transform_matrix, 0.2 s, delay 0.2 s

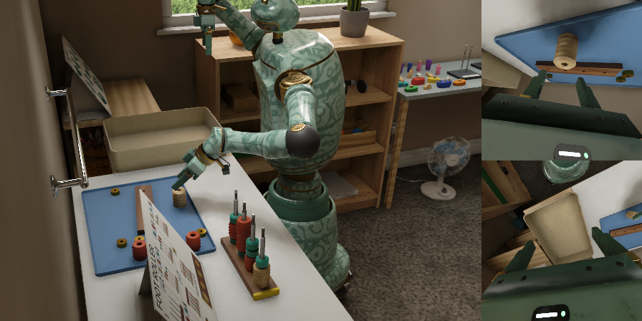R 352 -101 411, 1 -1 -100, -1 100 -1, 110. L 489 307 97, 64 -20 -74, 31 95 0, 59. Base. Camera 522 1743 933, -14 -87 -47, -99 16 1
right matrix: -1.000 -0.009 0.007 0.352 -0.009 1.000 -0.005 -0.101 -0.007 -0.005 -1.000 0.411; gripper: 0.110
left matrix: -0.706 0.306 0.639 0.489 0.229 0.952 -0.203 0.307 -0.670 0.003 -0.742 0.097; gripper: 0.059
base: 0.000 0.000 0.000

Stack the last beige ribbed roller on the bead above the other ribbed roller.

right matrix: -1.000 -0.008 0.007 0.351 -0.008 1.000 -0.005 -0.101 -0.007 -0.005 -1.000 0.411
left matrix: -0.706 0.305 0.639 0.488 0.228 0.952 -0.203 0.308 -0.670 0.003 -0.742 0.092
